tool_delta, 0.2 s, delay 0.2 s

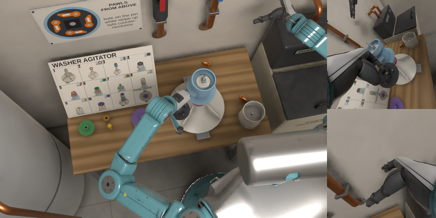R 356 1090 752, -75 57 33, 40 0 92, 96, tips 15 -12 123, 21 106 124, 4 107 126. L 64 1237 423, -1 100 0, -61 0 -79, 12, tips 15 -28 124, 15 -66 126, 7 -45 65. Base. Camera 1541, 0 95 32, 100 0 0

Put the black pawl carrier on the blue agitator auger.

R500500500t500500500i500500500m500499500 L500420426499500441488t500493499i501509498m500500500 B500500500
